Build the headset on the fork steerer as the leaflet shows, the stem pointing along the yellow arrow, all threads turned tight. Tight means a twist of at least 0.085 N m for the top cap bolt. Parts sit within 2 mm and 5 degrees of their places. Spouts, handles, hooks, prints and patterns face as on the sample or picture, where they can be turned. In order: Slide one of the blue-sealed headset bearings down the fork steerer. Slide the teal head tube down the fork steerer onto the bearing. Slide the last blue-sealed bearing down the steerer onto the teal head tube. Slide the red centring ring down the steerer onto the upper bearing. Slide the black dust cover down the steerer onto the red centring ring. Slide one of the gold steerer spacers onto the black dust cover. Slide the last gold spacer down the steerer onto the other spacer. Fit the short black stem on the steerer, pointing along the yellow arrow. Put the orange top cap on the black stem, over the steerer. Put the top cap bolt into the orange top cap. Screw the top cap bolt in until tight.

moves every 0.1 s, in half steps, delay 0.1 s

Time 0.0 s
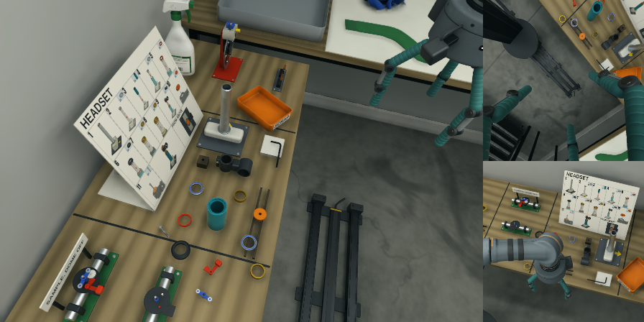C553 R580596357499600499403500524128e589521299

hold
B501500502
B504500508
B508500515
B512500523
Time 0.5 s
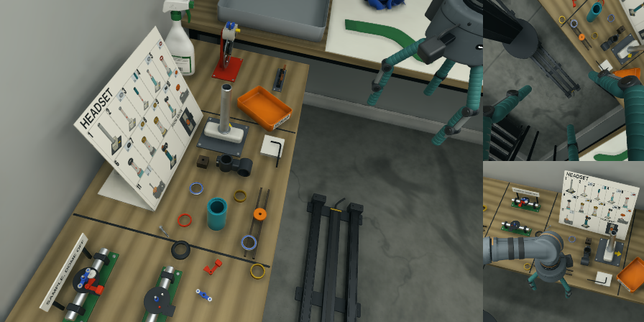C553 R577596358499600499402500521128e587521300

B516500530
B520499537
B524498544
B528497550
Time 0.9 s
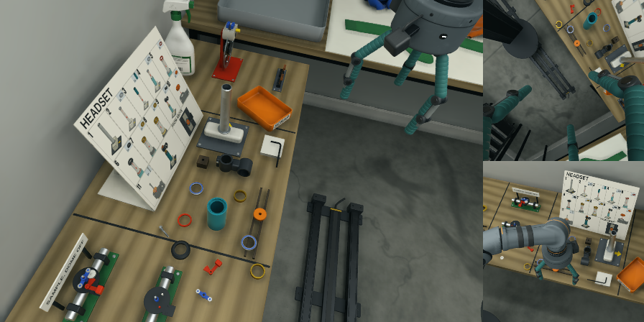C553 R563596363500600499401500511128e580521307

B532495556
B536494561
B539492566
B542488571
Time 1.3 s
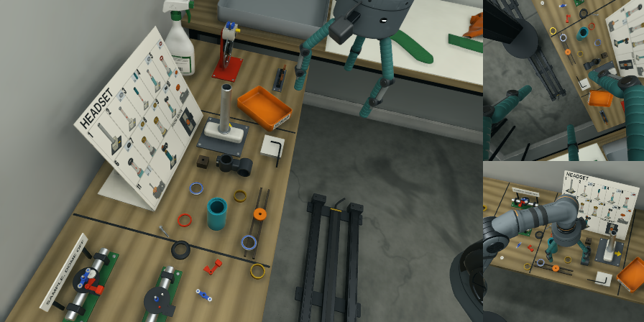C553 R544596369500600499400500495128e571521315

B544485574
B546482577
B547478580
B546474581
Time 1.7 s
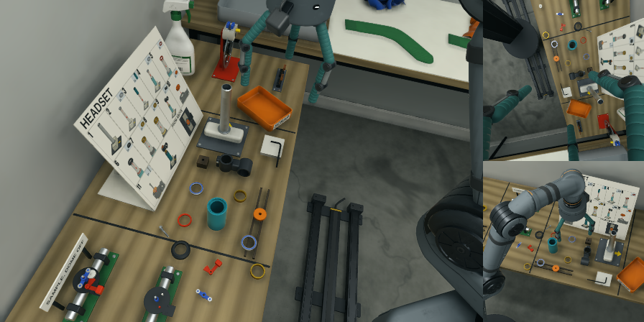C553 R516596373500600499405500469128e554521329

B545472581
B544469582
B541466582
B538464580
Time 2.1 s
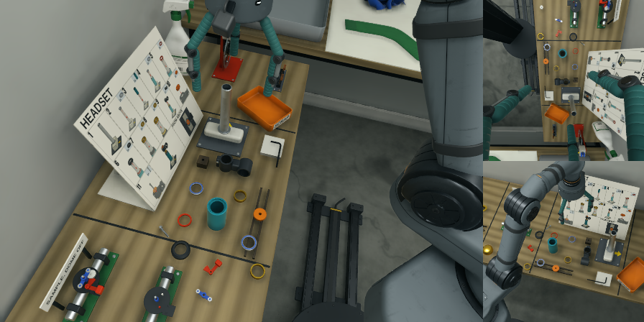C553 R495596370501600499416500446128e543521337

B534463578
B531463576
B528463573
B523465569
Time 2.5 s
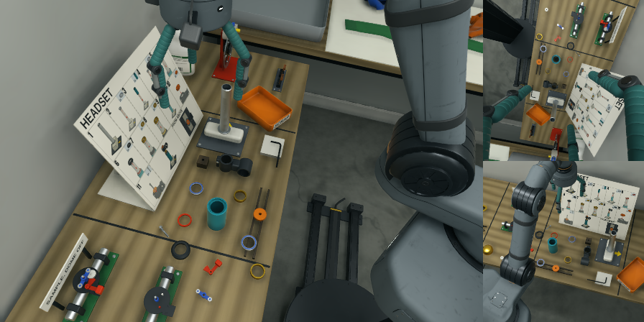C553 R482596362501600499431500428128e536521341

B519467564
B515469559
B512471554
B510475548
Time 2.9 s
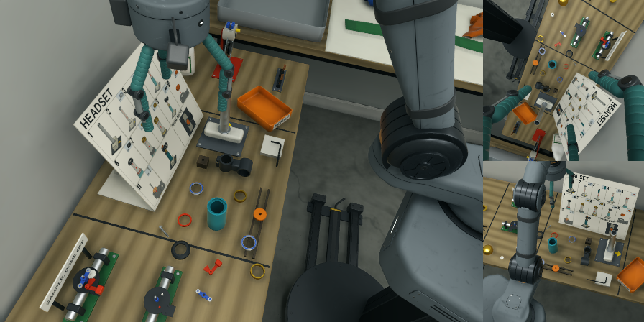C553 R477596351501600499446500416128e534521340

B508478542
B505482535
B504486528
B503490520
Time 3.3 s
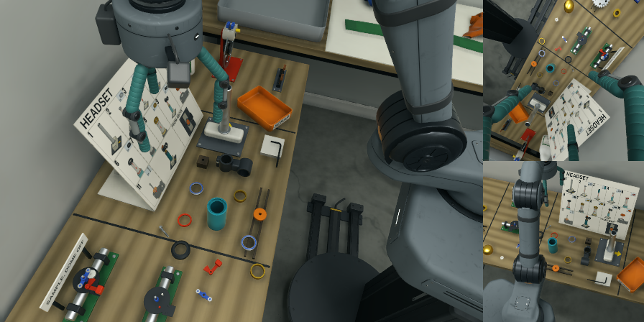C553 R476596343501600499455500411128e534521339

B501494513
hold
hold
hold
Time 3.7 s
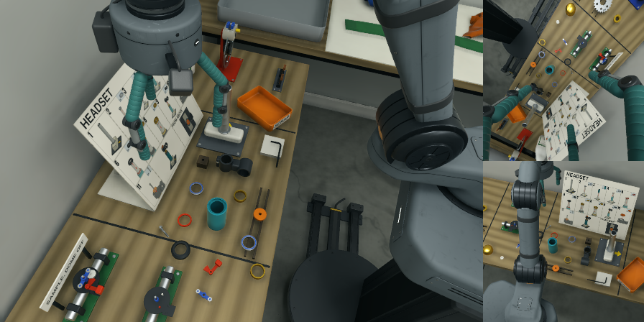C553 R476596341501600499457500410128e534521338

hold
hold
hold
hold
R501526509500500500460
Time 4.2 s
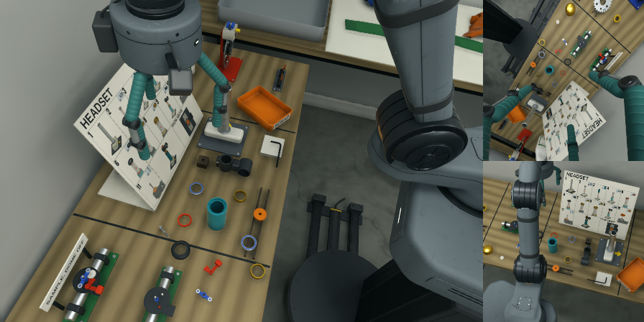C553 R476596342501600499457500410128e534521339

R504556519500500500460
R504576527500500500460
R504586531500500500460
R506592533500500500460
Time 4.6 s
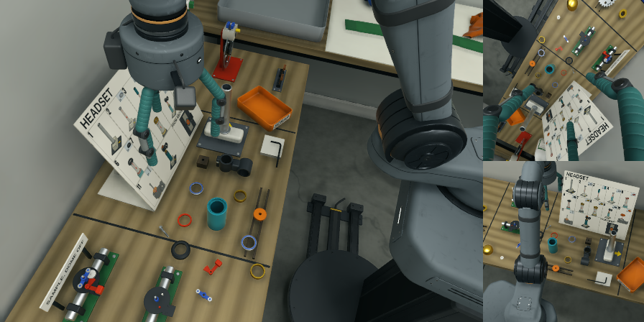C553 R476606345501600500457500410114e533522340

R506592533499500503460
R506590533499500503460
R507590531501500502465
R506592533
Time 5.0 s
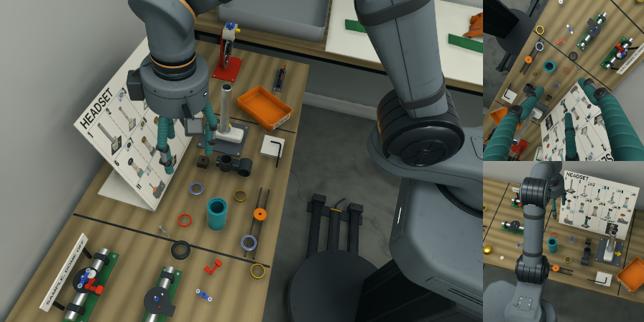C553 R478630353501600499457500410074e527527346

R506592533
R506592533
R506592533
R504590531
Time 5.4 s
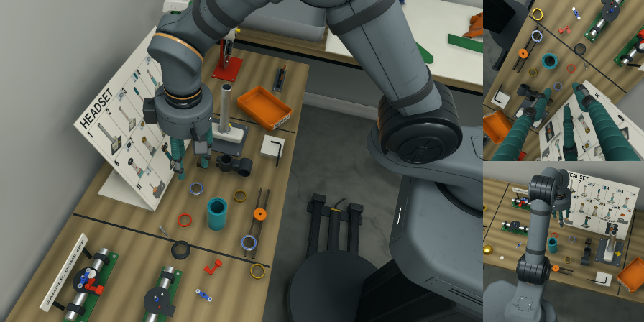C553 R479648359501600500457500410053e520533350

R504592531
R504590531
R504588531
R504574524
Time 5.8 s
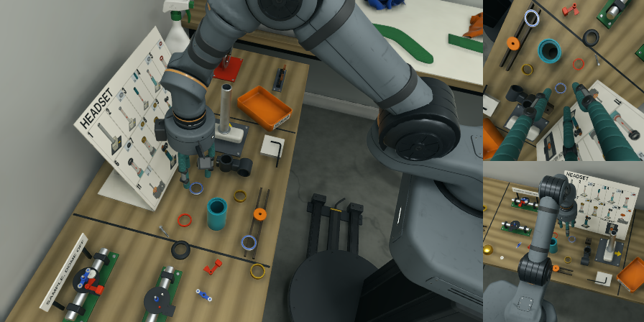C553 R481671367501600500457500410053e510549359

R503554515
R500528507
hold
hold
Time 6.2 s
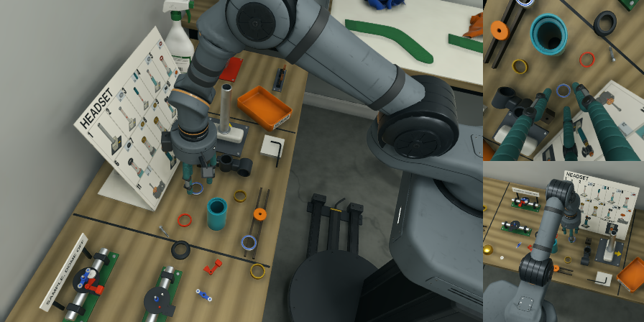C553 R481681370500600500457500410053e508555362

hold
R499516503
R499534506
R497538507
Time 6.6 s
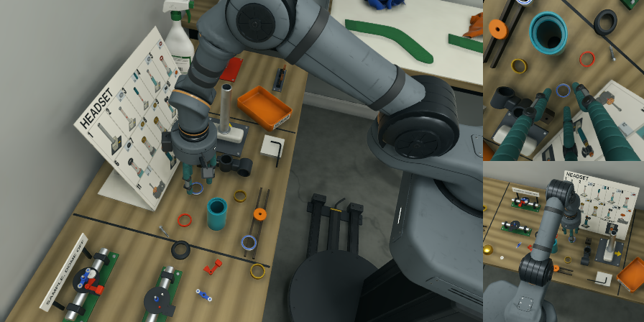C553 R481683371500600500457500410053e507558362

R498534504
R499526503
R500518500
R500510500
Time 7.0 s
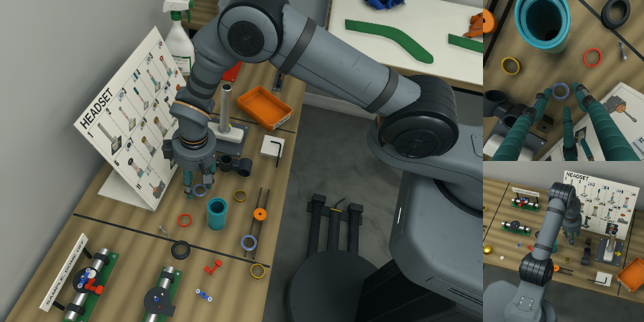C553 R481690371501600500457500410053e505563363

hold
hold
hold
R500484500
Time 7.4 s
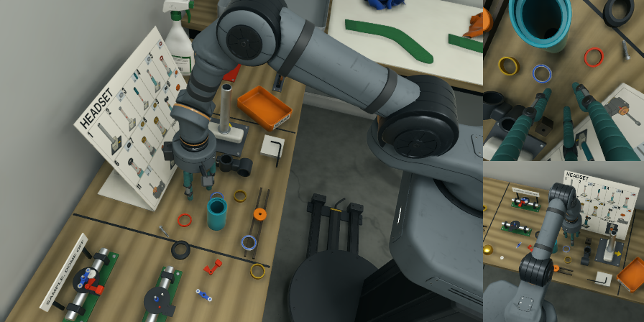C553 R481691371500600500457500410053e505564363

R500470500
R502462499500504500500
R505464497500510500500
R511472495500520500500
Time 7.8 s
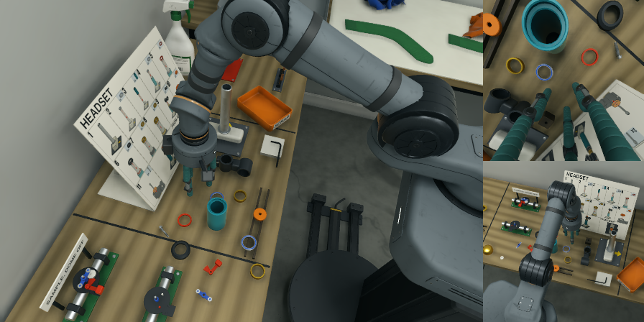C553 R481684371500600500455500411053e506559363

R517482493500528500500
R522490490500532500500
R524494488500534500500
R524498488499534498500
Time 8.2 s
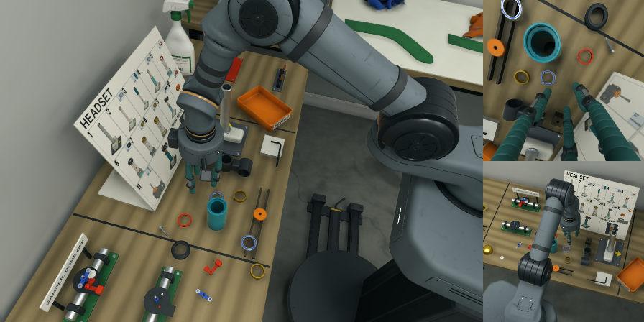C553 R486681369500600500434500425053e509553361

R524498488499534498500
R524500488500534500500
R525502487500534500500
R524506488500534500500
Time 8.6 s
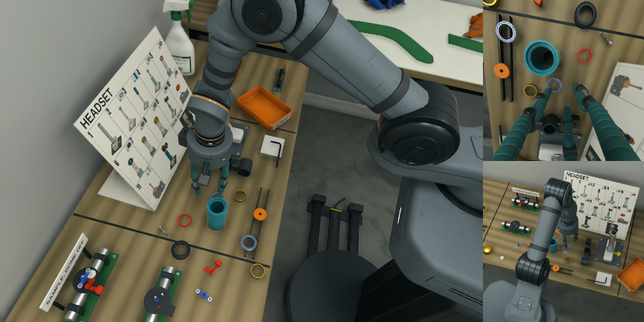C553 R490680367500600500419500442053e509551360

R522508490500534500500
R519510492500528500500
R513512494500520500500
hold
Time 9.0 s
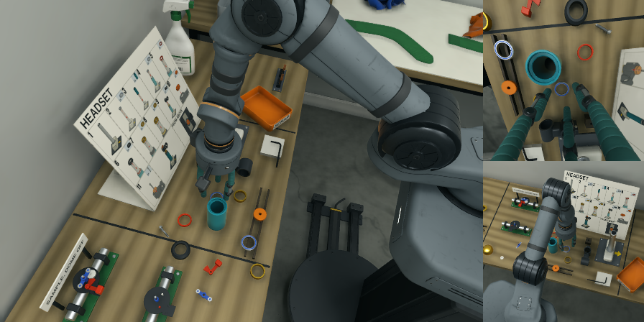C553 R495683365500600501407500464053e509552359

R502504499
hold
hold
R500514500500506500500
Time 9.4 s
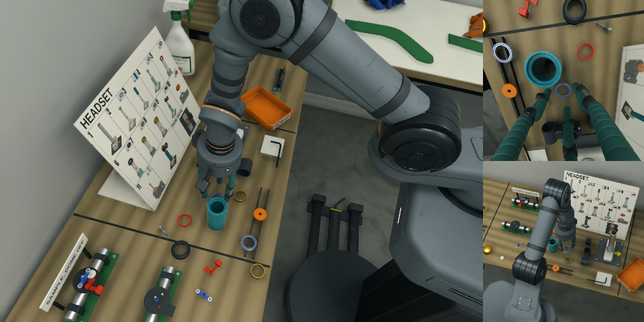C553 R495683364500600501407500464053e509552359

R500530500499510498500
R500534500499508498500
R501530502500506500500
R501522502
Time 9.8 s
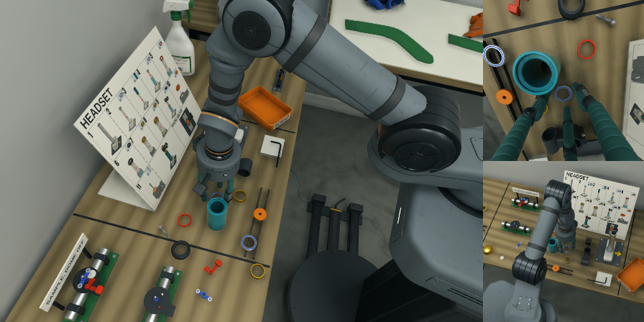C553 R495690364501600500405501470053e507558360

R500516500
hold
hold
R500502500500502500482
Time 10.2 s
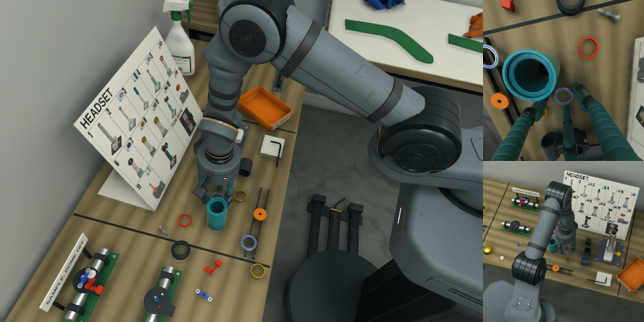C553 R495692364501600500404501471053e506560360

hold
hold
hold
hold
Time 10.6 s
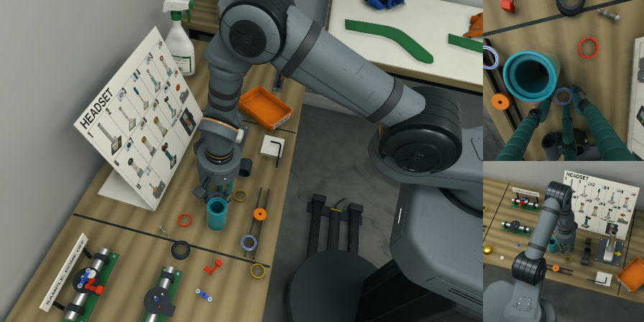C553 R495692364501600500404501471040e506560360

hold
R498498501501500502494
R499486503
R502466503500496500500
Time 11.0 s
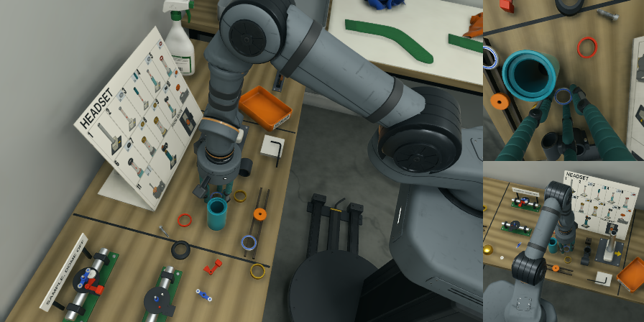C553 R495691365500600500404500471039e507559360

R501438516499488498500
R503418532499478498500
R503412549499472498500
R504414558500468500500
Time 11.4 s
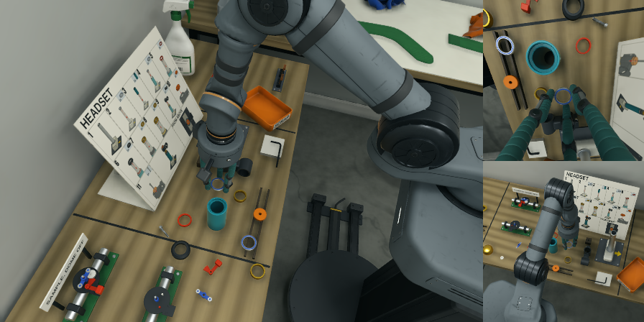C553 R496674371500600500409500458039e514545363

R504418565500466500500
R503422571499466498500
R502424574499466498500
R504426575502466499500
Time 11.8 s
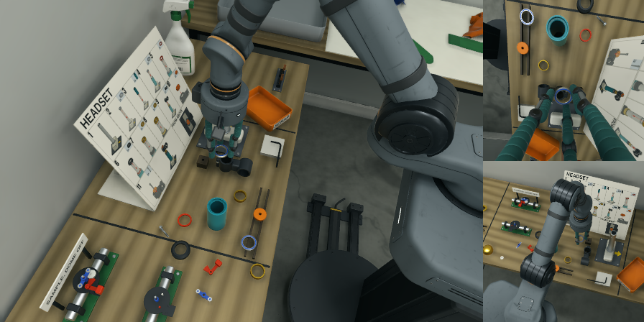C553 R496657386500600499423499436039e526534370

R503428578502466499500
R503432581499466498500
R503436585499466498500
R503442588500468500500
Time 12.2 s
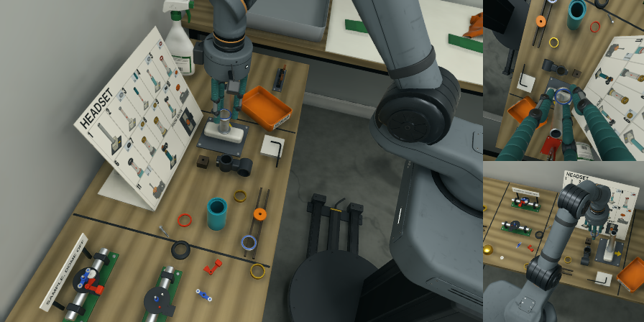C553 R497643401500600499440500420039e533530375

R503454588500470500500
R503470581500472500500
R502498559500480500500
R500520532501490502500
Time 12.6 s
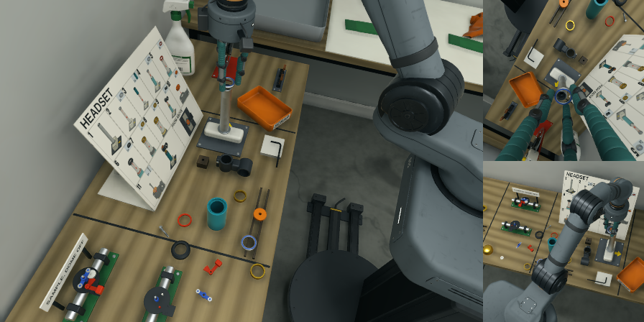C553 R498635419500600499458499409039e538532385

R497518514
hold
hold
hold
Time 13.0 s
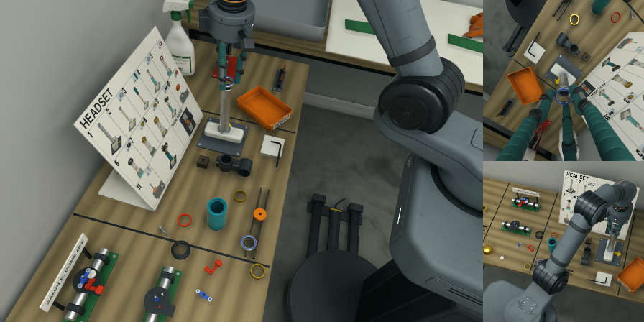C553 R498638421500600499461499408039e537534389

R499506496
R500512493
R500518493
R501520497
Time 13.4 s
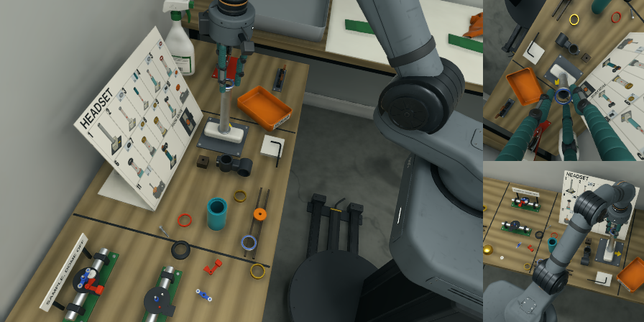C553 R498640420500600500461499408039e537535389

R500522500
R499522498499500498500
R500514500
hold
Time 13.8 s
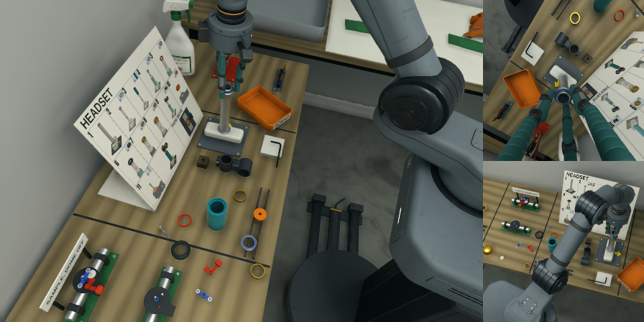C553 R498644420501600499460500408039e535537390

hold
R502524499
R500552500
R499566498
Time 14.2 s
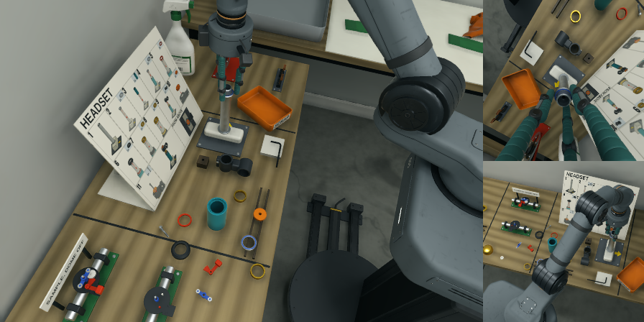C553 R498648420500600500460500408039e534538390

R500568500
R500566500
R500566500
R500562500503500501500
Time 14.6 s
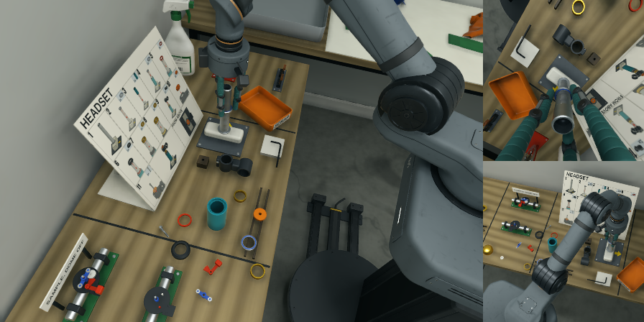C553 R498663420501600499460499408039e530546394

R499554498509500499500
R499534498517500493500
R499518498528500488500
R499510498534500486500
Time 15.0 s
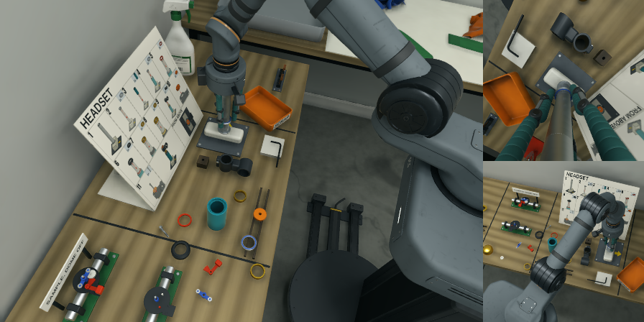C553 R498673420506599511461513409039e522553390

R501510497534498486500
R501512497530498487500
R499516498527500486500
R499516498519500492500
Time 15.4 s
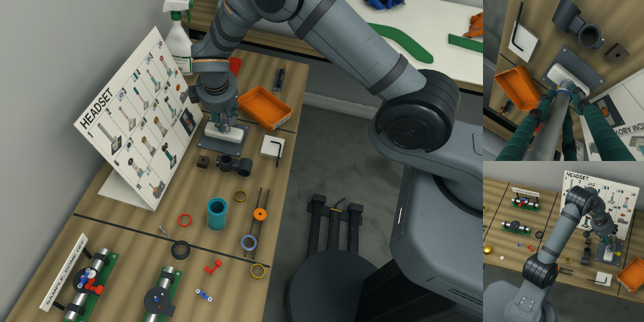C553 R498675420517592536464540416039e513557378

R499516498510500498500
R499518498
R499526498501500497500
R499528498501500497500
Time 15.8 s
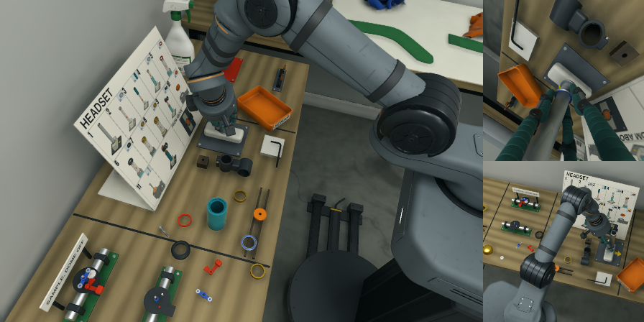C553 R498678420518590540465544418039e511561376

hold
hold
R499498498500500500529
hold
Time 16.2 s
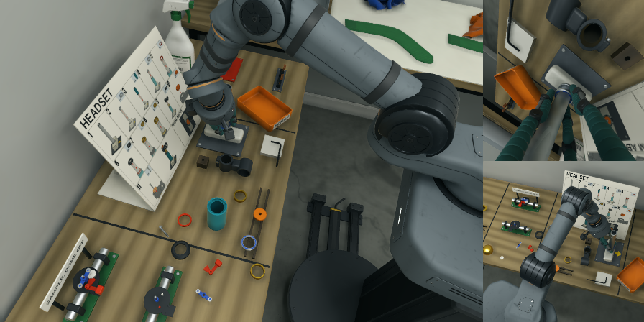C553 R498679420518589541465545418041e511562376

hold
hold
hold
R499500503
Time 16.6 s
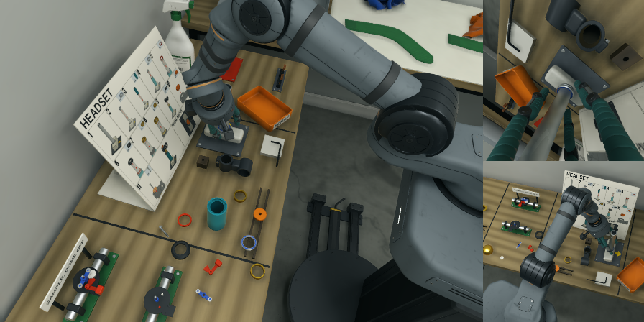C553 R498679420518589541465545418068e511562376

hold
hold
hold
R497486492
R494468485
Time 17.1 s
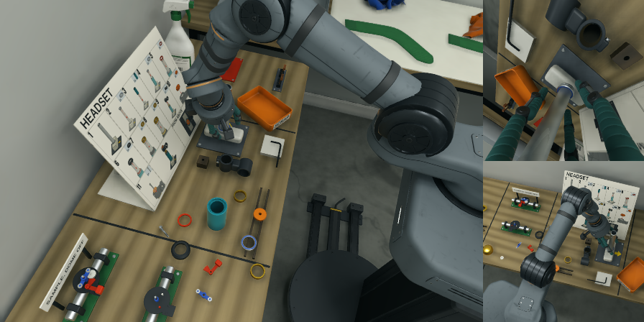C553 R498679420518589541465545418068e511561375

R488440472
R487422463
R485422461500502500500
R489438464498506501500
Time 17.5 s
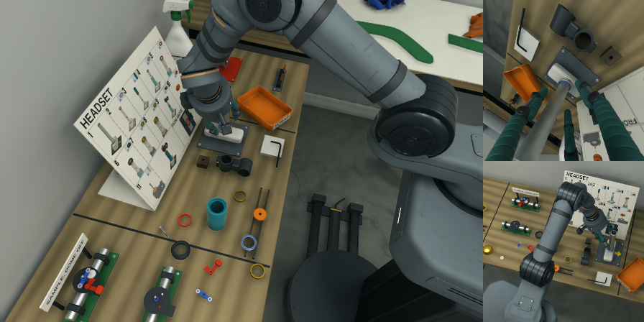C553 R495665413518590541465545418068e513549368

R492462464495514506500
R497480463492522513500
R500490461490528517500
R500496461488530518500
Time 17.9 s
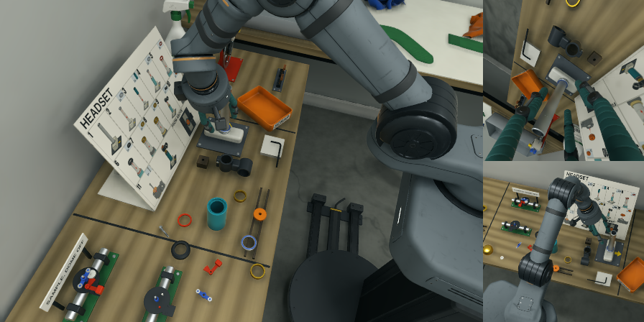C553 R494657405516592535452538421068e517542364

R500498461489532515500
R501498463487532514500
R500500461487530514500
R502502460487530514500
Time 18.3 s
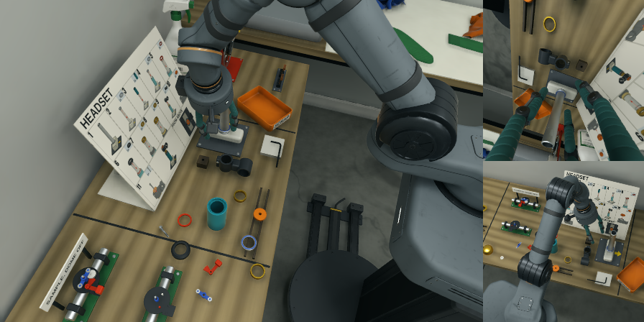C553 R494657397511596524430525433068e519539364

R502502460487532514500
R502502460486532512500
R500500461485532510500
R501502463485532510500
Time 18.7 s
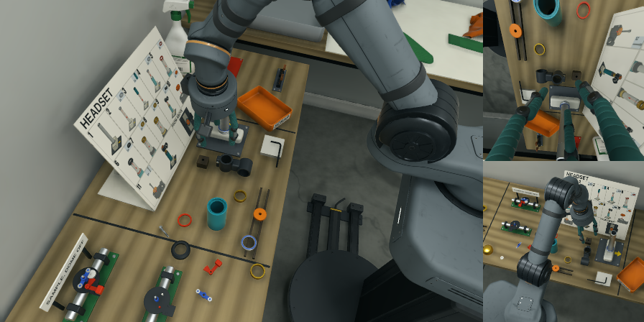C553 R494657388506599513414512451068e521536363

R503504462484532509500
R502504460486532507500
R503504462489532505500
R503504462493532505500
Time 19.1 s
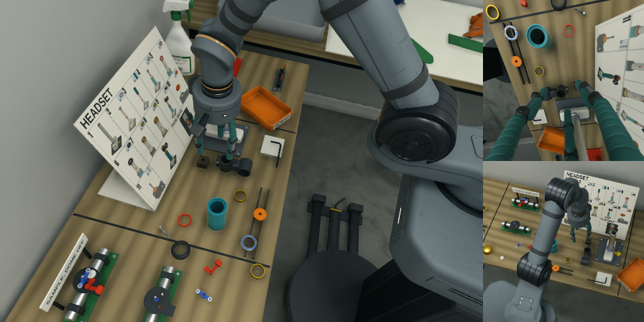C553 R494657380502600503405503470068e523535363

R503504462497532502500
R501504463500532500500
R502504464500532500500
R503504462500532500500
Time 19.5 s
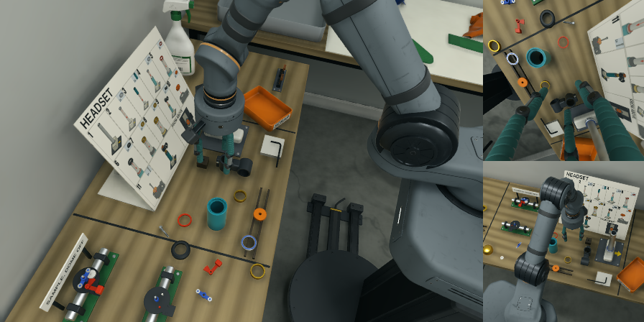C553 R494659371501600500400501498068e522534357

R504506463499530498500
R501506463500530500500
R502506464500532500500
R504506463500532500500
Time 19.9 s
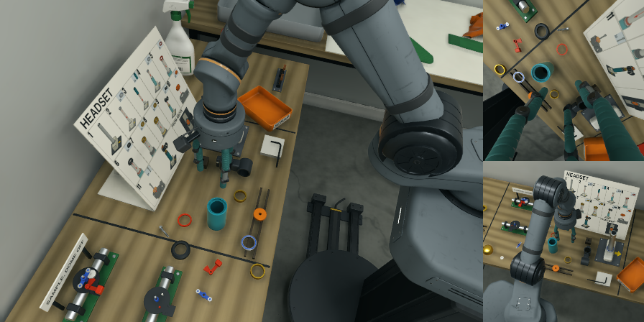C553 R495660363501600500402501522068e521534351

R503508462500532500500
R504508463500532500500
R502508464500532500500
R502510464500532500500
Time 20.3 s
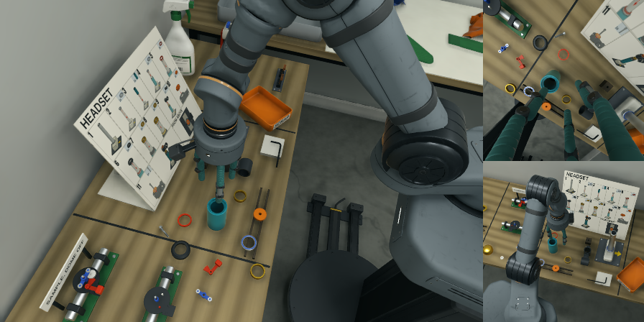C553 R495661355501600500411501546068e520535345

R502514464500526500500
R502516467500518500500
R501510480
hold
